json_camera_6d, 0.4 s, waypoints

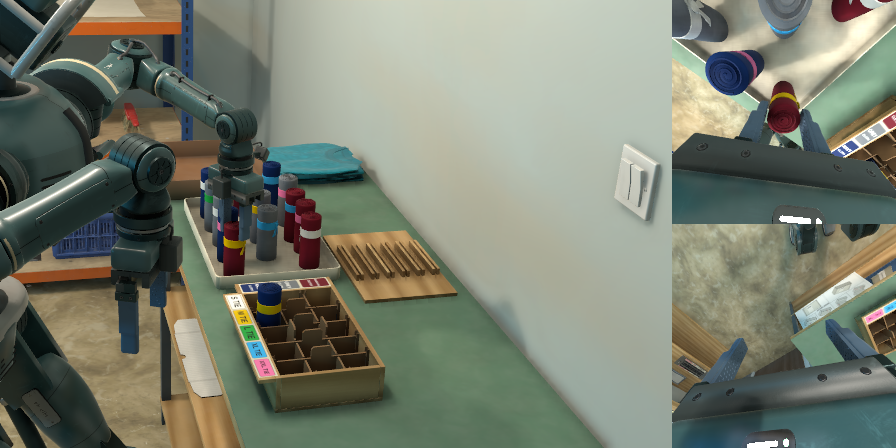R -239 119 1292, -6 91 40, 12 -39 91, 110. L -194 10 1988, -5 92 39, 71 31 -63, 44. Base. Camera 921, 6 -91 -40
{"right": {"position": [-0.239, 0.119, 1.292], "rotation": [-0.991, -0.104, 0.089, 0.123, -0.391, 0.912], "gripper": 0.110}, "left": {"position": [-0.194, 0.010, 1.988], "rotation": [0.699, -0.249, 0.671, 0.713, 0.311, -0.628], "gripper": 0.044}, "base": [0.000, 0.000, 0.000]}

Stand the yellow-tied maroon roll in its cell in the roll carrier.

{"right": {"position": [-0.239, 0.119, 1.292], "rotation": [-0.991, -0.104, 0.089, 0.123, -0.391, 0.912], "gripper": 0.110}, "left": {"position": [-0.194, 0.003, 1.983], "rotation": [0.698, -0.248, 0.672, 0.714, 0.311, -0.628], "gripper": 0.032}, "base": [0.000, 0.000, 0.000]}
